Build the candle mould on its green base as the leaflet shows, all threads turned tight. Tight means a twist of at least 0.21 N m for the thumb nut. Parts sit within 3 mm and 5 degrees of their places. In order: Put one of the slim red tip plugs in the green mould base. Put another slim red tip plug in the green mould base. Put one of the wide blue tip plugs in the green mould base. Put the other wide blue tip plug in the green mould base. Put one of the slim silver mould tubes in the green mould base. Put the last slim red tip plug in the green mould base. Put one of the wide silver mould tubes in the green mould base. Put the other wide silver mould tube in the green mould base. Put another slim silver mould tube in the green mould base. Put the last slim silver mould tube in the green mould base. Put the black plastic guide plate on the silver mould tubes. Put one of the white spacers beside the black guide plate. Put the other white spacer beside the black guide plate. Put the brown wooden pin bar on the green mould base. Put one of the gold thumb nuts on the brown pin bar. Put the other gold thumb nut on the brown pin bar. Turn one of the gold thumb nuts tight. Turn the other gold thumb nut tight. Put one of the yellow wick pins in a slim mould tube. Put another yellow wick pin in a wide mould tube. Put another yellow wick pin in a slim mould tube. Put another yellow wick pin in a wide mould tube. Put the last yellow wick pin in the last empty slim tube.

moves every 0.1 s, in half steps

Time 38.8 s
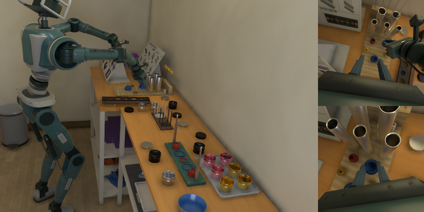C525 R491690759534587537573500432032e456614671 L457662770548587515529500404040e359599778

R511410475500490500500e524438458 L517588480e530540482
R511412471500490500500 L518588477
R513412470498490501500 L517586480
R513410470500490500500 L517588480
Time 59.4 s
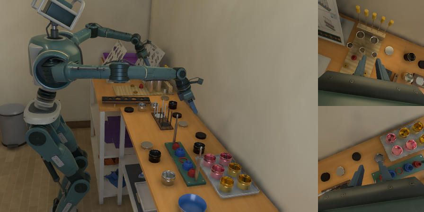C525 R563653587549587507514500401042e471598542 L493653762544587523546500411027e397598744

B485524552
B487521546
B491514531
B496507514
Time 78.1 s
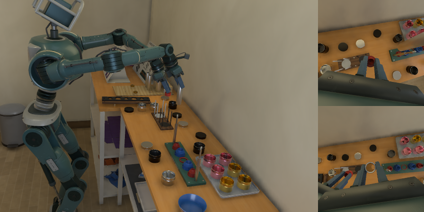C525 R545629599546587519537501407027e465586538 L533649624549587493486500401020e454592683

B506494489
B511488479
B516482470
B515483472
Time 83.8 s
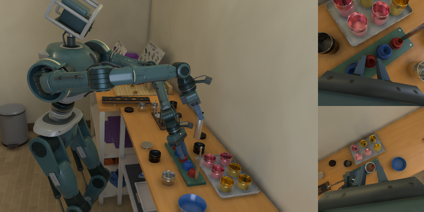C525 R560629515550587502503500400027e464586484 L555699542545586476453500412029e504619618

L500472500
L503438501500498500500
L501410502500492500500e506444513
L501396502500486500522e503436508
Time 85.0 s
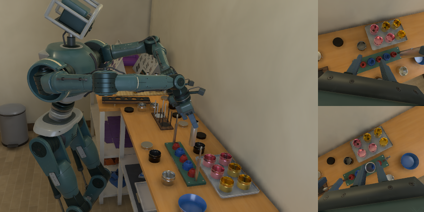C525 R557647528550587501503500400027e467592487 L552653565550586490481500402052e503589640

R488582561 L486502612501484502500e485488589
R488582559 L484504613500484500500e479494591
R490570552 L483502613500484500500e473498591
R490552541 L484500613501484502500e468500588
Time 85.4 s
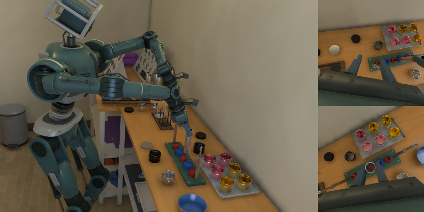C525 R555665541550587501503500400027e472598493 L548653590551586496493500400052e498587661

R494528521 L486500610501484502500e463506586
R498508507502500499500 L484502611502484499500e458508583
L484502611502484499500
L484500611501484502500
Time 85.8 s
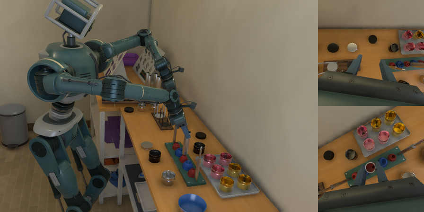C525 R554668543550587502503501400027e473600494 L545654614551586502505500400052e489589680

L484500611501482502500
L486500610500482500500
L486500610500484500500e428530570
L484500611500484500500e429540559
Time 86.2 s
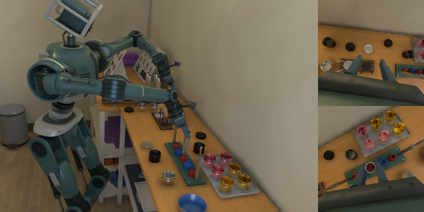C525 R554669543550587502503501400027e473600494 L541654639550586508517499402052e474595697

L484500611500484500500e424550557
L485500608501484502500e427552547
L486498610503484501500e428548536
L484500613502484499500
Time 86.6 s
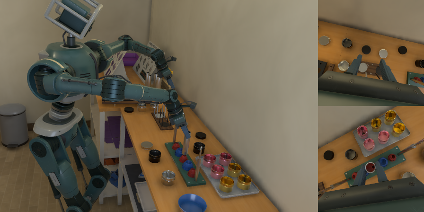C525 R554669543550587502503501400027e473600494 L537653664548587515529500404052e457607708

L486500610500484500500
L486500610500484500500
L484500611500482500500
L483500609502482499500
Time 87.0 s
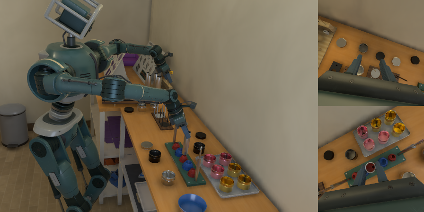C525 R554668543550587502503501400027e473600494 L533653689546587520541499409052e442616712

L486500610503484501500e459532503
L486500610501484502500
L485500608500484500500
L484500611502484499500
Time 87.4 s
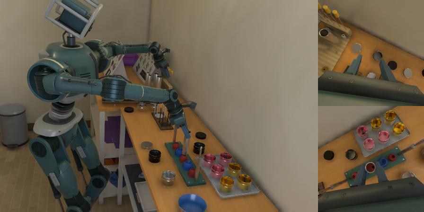C525 R554668543550587502503501400027e473600494 L530654713543587525552500414052e434621713

L484498613502484499500e485514499
L486498610500484500500
L483500609500484500500
L483500609502484499500
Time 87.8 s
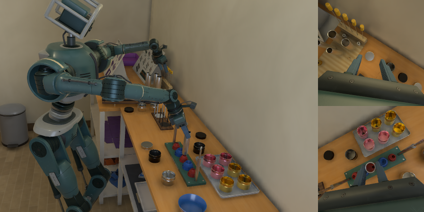C525 R554668543550587502503501400027e473600494 L526654738539587530562499421052e432623712

L484498611502484499500e513498500
L485498608500484500500
L488498592500486500500
L491498575502488499500
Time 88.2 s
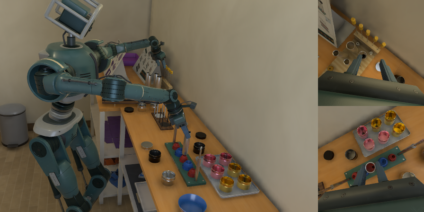C525 R554668543550587502503501400027e473600494 L522654761535587534570499429052e435621713

L495498542
hold
hold
hold
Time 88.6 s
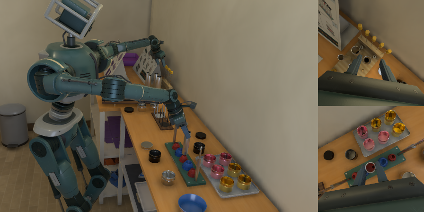C525 R554668543550587502503501400027e473600494 L521653767535587536572499431052e437620713

R501514502
R499526504
R499530504
R501526502
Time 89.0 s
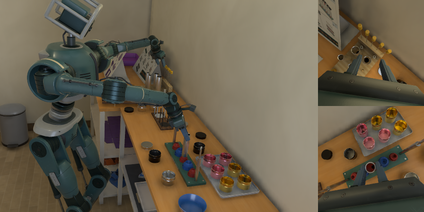C525 R554673544550587502503501400027e473602495 L521653766535587536572500431052e437620713

R500516500
hold
hold
R500502500500498500510
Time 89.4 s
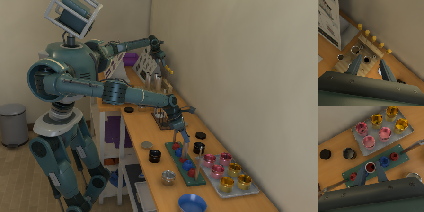C525 R554675544550586502503501400027e474603496 L521653766535587536572500431052e437620713

R500502500500498500509
hold
hold
R500486500
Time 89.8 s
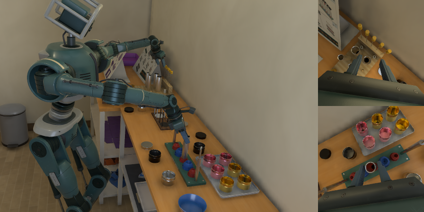C525 R554675544550587502504501400036e474603495 L521653766535587536572500431052e437620713

R500464500
R500438500500502500500
R500420500
R502418499
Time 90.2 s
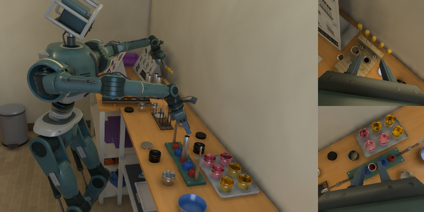C525 R554660544550586502503501400036e472597494 L521653766535587536572500431052e437620713

R501430497
R501456497500500500504
R500482500
hold
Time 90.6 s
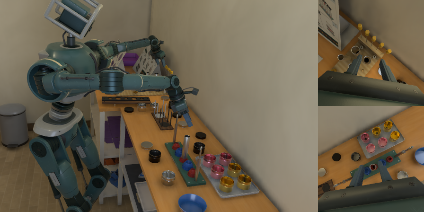C525 R554652544550586502503501400040e471592494 L521653766535587536572500431052e437620713

R500500500
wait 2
L499536503
L498572507
L496584508
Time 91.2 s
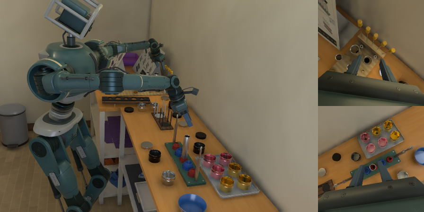C525 R554652544550586502503501400040e471592494 L521661767535587536573500431052e436620713

L497576505e497510499
L499546503e502508499
Le500500500
L500500500
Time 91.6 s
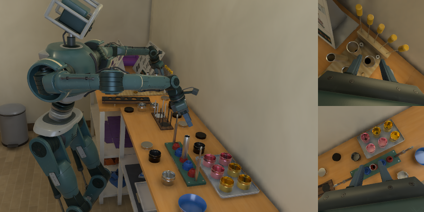C525 R554652544550586502503501400040e471593494 L521672768535586536573500431052e435621712

hold
L500502500
L500518500499500503500
L498536501
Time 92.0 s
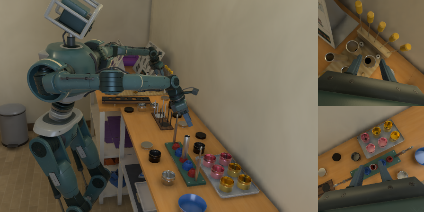C525 R554652544550586502503501400040e471593494 L521674768534587536573500431052e436621712

L498542501
L498540501
L500524500e501506497
hold
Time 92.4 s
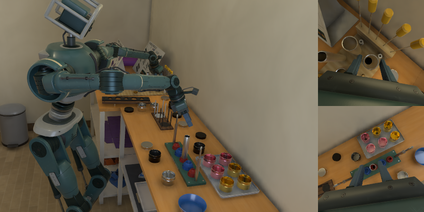C525 R554652544550586502503501400040e471592494 L521681768534587536573500431052e437621712

hold
hold
L500500500500500500460
L500500500500500500460
L500500500500500500460
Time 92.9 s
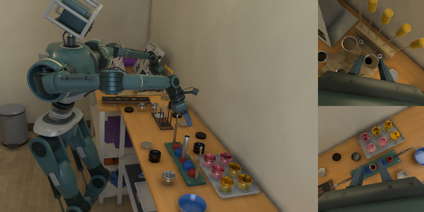C525 R554652544550586502503501400040e471592494 L520681768534587536573500431039e437621712

L500500500500500500461
hold
hold
R495500491 L500484500
R482500472 L500456500
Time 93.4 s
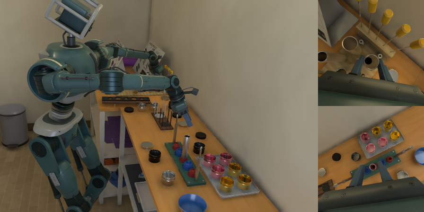C525 R554652543550586502503501400040e471592493 L520680768534587536573500431039e437621712

R469500451 L500426500
R459500433 L500402500500504500500
R457500432 L501392497500510500500
R465500444e463492453 L501394497502514499500
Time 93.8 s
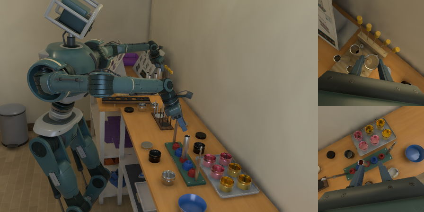C525 R546652530551586502503501400040e463591480 L520660768535587534570500428039e436620713

R478500465e476494472 L503394495502518499500
R491500486e491496490 L504394488500522500500
L508410466500522500500
L514434432500524500500
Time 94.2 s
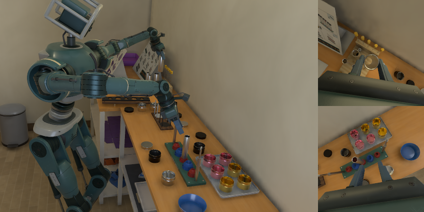C525 R543652526550586502503501400040e459590476 L521638764541587528558500418039e439617713

L514460409500524500500e496514499
L514484396500522500500e487518500
L517496391500520500500e487514500
L516502389498520501500
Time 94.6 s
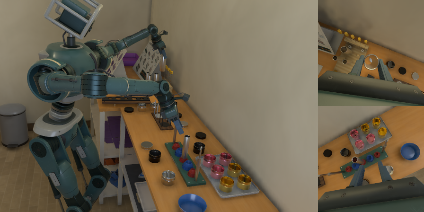C525 R543652526550586502503501400040e459590476 L525632742545587522543501410039e436620713

L517500387498520501500
L516502387498520501500
L514502390498520501500
L517500391498520501500
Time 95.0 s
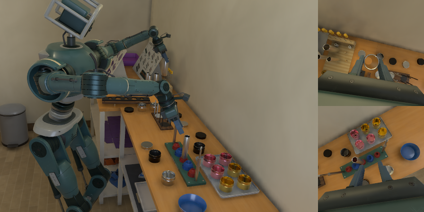C525 R543652526550586502503501400040e459590476 L528632718547587515529500404039e436620713

L516500389499520498500
L516500389499520498500e522492497
L514500390498522501500
L515498392498522501500
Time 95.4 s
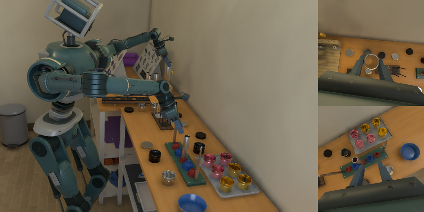C525 R543652526550586502503501400040e460589476 L532631694550587507513500401039e441616712

L514500390498520501500
L514498390500520500500
L513498393500520500500
L514498394500520500500
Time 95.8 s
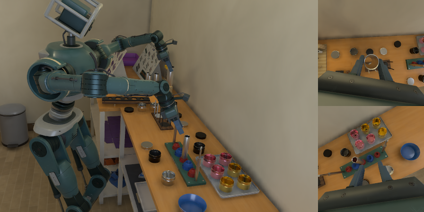C525 R543652526550586502503501400040e460590476 L536631669550587499498500400039e450609711

L515496392500520500500
L515496392497520499500
L513496393497520499500
L514498394500520500500
